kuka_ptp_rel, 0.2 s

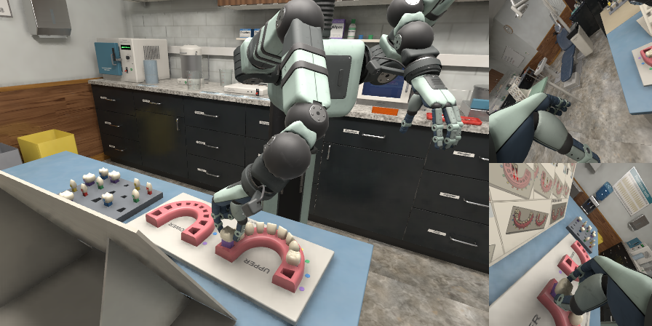R joints 114 -7 -13 75 27 -64 113, 495 -345 66, 0 -3 -100, -74 -67 2, 14, tips 13 21 104, 12 57 105, 5 38 53, -8 36 47. L joints 145 10 55 118 54 -2 12, 472 46 230, 0 0 -100, -100 0 0, 81, tips 13 10 103, 18 -89 104, 3 -89 105, -11 -90 102. Torso joints 755. Base. Camera 933 -408 395, -90 19 -39, 20 98 2

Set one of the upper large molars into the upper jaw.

R: PTP_REL {A1 -0.96, A2 0.22, A3 0.41, A4 -0.28, A5 0.10, A6 0.68, A7 0.45}
R: GRIP(0.3)
